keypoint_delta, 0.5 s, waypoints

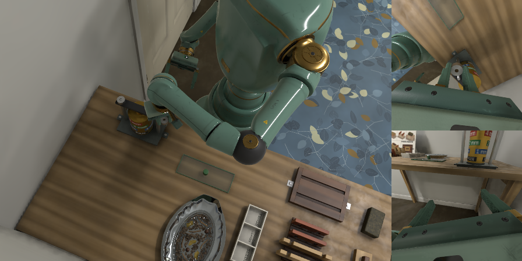R 6 1315 780, -20 13 -97, -95 -26 16, 110. L -43 1087 495, 0 100 0, -95 0 -31, 26. Base. Camera 2083, 5 92 39, 100 -6 0

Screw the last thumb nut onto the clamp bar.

R500500500500500500500500500 L474504532525500507476500491
